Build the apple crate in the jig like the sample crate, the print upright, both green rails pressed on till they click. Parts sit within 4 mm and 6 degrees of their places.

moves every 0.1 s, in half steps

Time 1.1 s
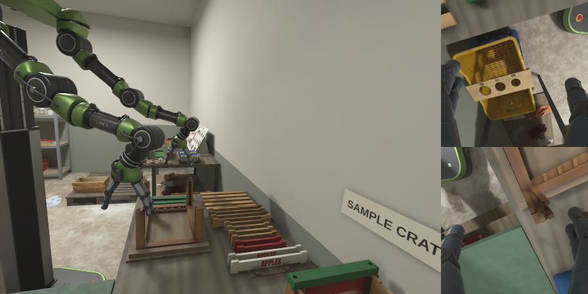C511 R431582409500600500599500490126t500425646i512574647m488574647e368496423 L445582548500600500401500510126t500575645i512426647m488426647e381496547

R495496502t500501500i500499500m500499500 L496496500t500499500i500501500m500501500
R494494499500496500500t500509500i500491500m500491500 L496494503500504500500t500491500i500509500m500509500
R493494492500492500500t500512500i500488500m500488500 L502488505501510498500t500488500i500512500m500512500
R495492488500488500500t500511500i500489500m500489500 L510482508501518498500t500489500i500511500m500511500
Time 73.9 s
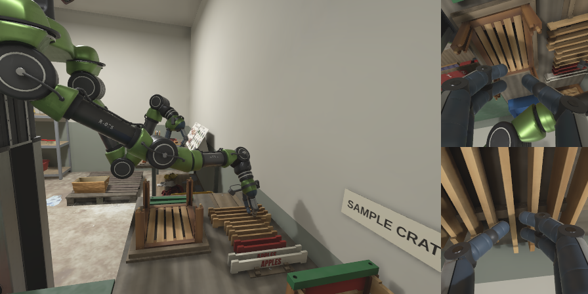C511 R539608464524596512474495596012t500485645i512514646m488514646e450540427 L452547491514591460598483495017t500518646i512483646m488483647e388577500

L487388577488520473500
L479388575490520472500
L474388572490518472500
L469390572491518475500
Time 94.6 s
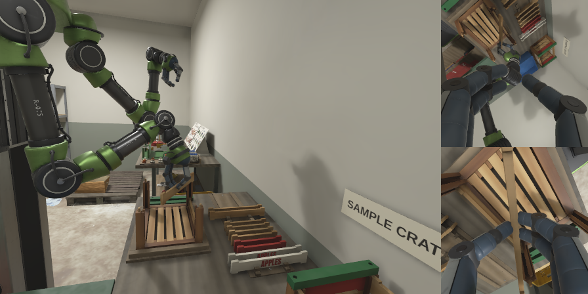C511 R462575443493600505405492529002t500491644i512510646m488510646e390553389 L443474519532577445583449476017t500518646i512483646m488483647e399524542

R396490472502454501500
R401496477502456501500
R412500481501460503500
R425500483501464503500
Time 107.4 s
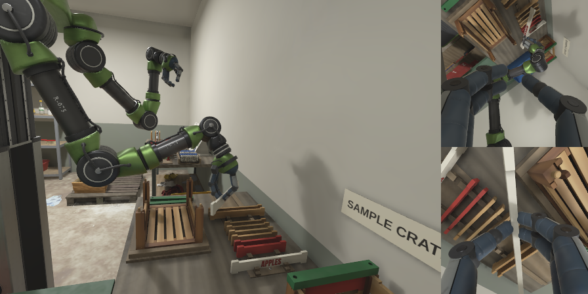C511 R504576431497600502406496535002t500491644i512510646m488510646e415546399 L443474519532577445583449476017t500518646i512483646m488483647e399524542

R439466549500454504500
R433470547500454504500t500526484i500476487
R427478544501456503500
R424490543502456505500
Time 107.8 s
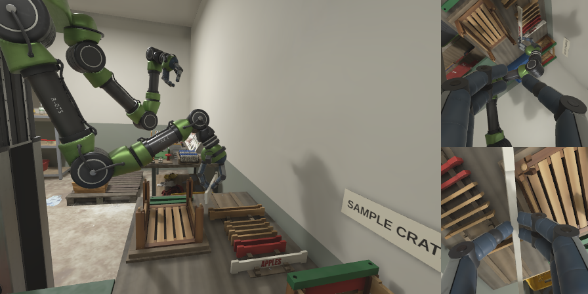C511 R493571439494600501400494508002t500490644i512510646m488510646e410548399 L443474519532577445583449476017t500518646i512483646m488483647e399524542

R427498537503458506500
R437510527503460506500
R455518516504464505500
R474522506505472503500
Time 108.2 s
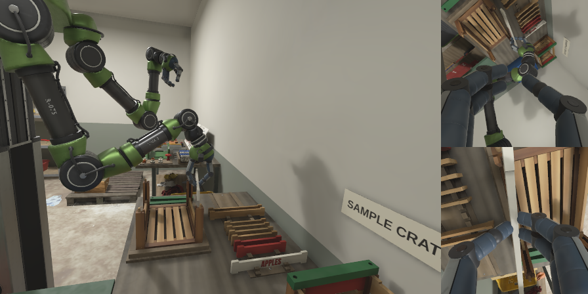C511 R482572445491600500402491484002t500490644i512510646m488510646e404550397 L443474519532577445583449476017t500518646i512483646m488483647e399524542

R488520500504478502500
R496514498
R499506497502494501500
hold
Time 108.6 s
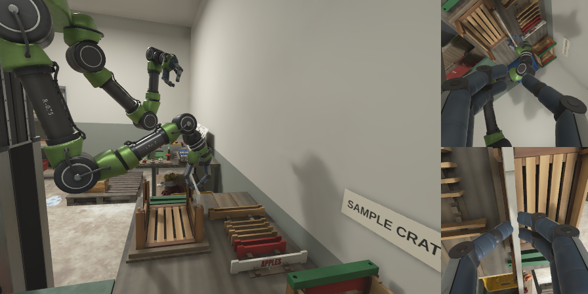C511 R480575445490600500404491474002t500490644i512510646m488510646e402551396 L443474519532577445583449476017t500518646i512483646m488483647e399524542

hold
hold
R499504497504500502500
R502510496504500505500
